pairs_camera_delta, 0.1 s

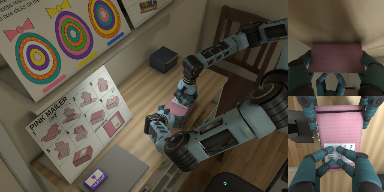R 189 19 1338, -5 65 76, -83 -45 33, 5, tips 19 -13 129, 19 8 128, -19 9 128, -19 -10 128. L 135 90 1320, 45 -12 88, -84 -38 38, 104, tips 18 61 130, 19 -59 131, -19 -60 131, -19 60 131. Base. Camera 1066, -1 -68 -73

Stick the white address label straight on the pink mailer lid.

R: position x=+1 y=+5 z=+4 rotation rx=+0.0 ry=+0.2 rz=-0.1 grip=+13 thumb thumb_x=+0 thumb_y=-4 thumb_z=+2 index index_x=+0 index_y=+9 index_z=+3 middle middle_x=+0 middle_y=+8 middle_z=+3 ring ring_x=+0 ring_y=-8 ring_z=+3 | L: position x=-1 y=+1 z=+2 rotation rx=+0.2 ry=-0.5 rz=+0.2 grip=-15 thumb thumb_x=+0 thumb_y=-27 thumb_z=+3 index index_x=+1 index_y=+47 index_z=+0 middle middle_x=+1 middle_y=+36 middle_z=+3 ring ring_x=+1 ring_y=-30 ring_z=+3 | base forward=+0 left=+0 turn_left=+0.0
